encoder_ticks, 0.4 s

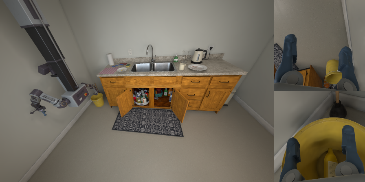R joints 19 58 67 44 -39 38 139, 255 -630 365, 64 -64 -43, -71 -71 0, 72. L joints 163 17 1 120 22 -40 36, 344 288 710, 0 0 -100, 82 -57 0, 72. Torso joints 245. Base. Camera -1123 888 1567, 19 -79 -58, -98 -17 -9
2267,2709,2805,2554,1602,2486,3624,72,3900,2245,2060,3410,2300,1589,2460,72,245,0,0,2048

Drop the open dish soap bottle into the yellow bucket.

2258,2696,2799,2524,1555,2526,3615,72,3900,2245,2060,3410,2299,1589,2461,72,245,0,0,2048
